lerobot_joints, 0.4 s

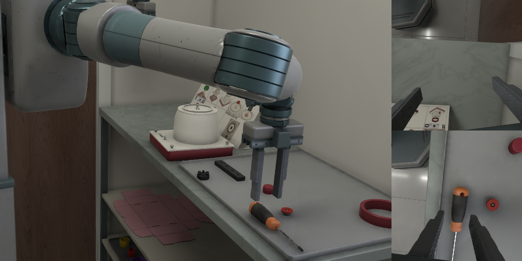R joints 96 86 -112 128 -99 77 -34, 394 -462 78, 0 1 -100, 97 -23 -1, 46. L joints 107 62 -99 95 99 -96 33, 595 445 268, 0 0 -100, 0 100 0, 128. Torso joints 769. Base. Camera -430 -1273 554, 58 76 -28, 81 -59 5
{"right_j1.pos": 95.8, "right_j2.pos": 86.0, "right_j3.pos": -111.7, "right_j4.pos": 128.1, "right_j5.pos": -99.2, "right_j6.pos": 76.8, "right_j7.pos": -34.0, "right_grip.pos": 36, "left_j1.pos": 107.2, "left_j2.pos": 61.5, "left_j3.pos": -98.5, "left_j4.pos": 94.7, "left_j5.pos": 98.7, "left_j6.pos": -95.8, "left_j7.pos": 33.0, "left_grip.pos": 100, "t1.pos": 768.7, "forward.pos": 0.0, "left.pos": 0.0, "turn_left.pos": 0.0}

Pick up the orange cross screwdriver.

{"right_j1.pos": 94.5, "right_j2.pos": 88.3, "right_j3.pos": -111.7, "right_j4.pos": 125.7, "right_j5.pos": -100.2, "right_j6.pos": 75.8, "right_j7.pos": -38.3, "right_grip.pos": 36, "left_j1.pos": 107.2, "left_j2.pos": 61.5, "left_j3.pos": -98.6, "left_j4.pos": 94.6, "left_j5.pos": 98.7, "left_j6.pos": -95.8, "left_j7.pos": 33.0, "left_grip.pos": 100, "t1.pos": 768.7, "forward.pos": -0.1, "left.pos": -0.1, "turn_left.pos": 0.0}
